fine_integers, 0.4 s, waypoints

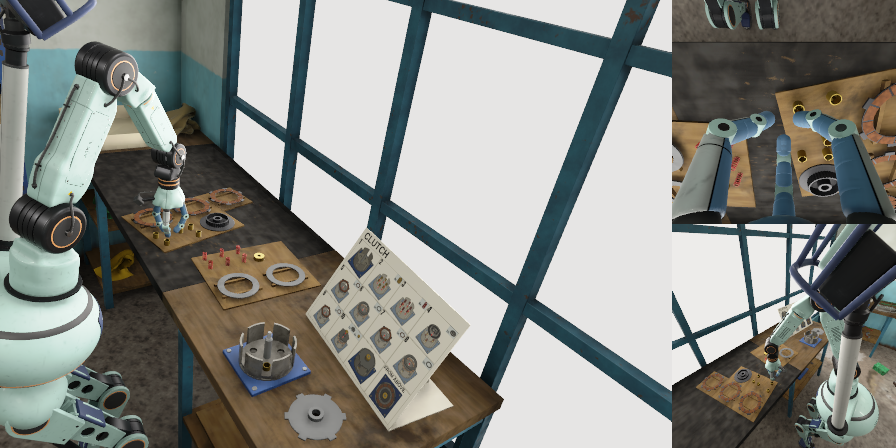R 308 177 75, -1 -1 -100, 50 87 -1, 25, tips 0 -21 147, 18 10 147, -18 10 146. Base. Camera -160 -1184 922, 56 68 -48, 81 -57 15
30788,17684,7490,-8051,-30330,213,2542,0,-2081,14656,1779,1039,14677,-1802,1020,14634,0,0,0

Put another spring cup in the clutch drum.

30797,19975,5899,-8043,-30308,68,2548,0,-2104,14665,1784,1052,14685,-1817,1019,14630,-13,-21,0
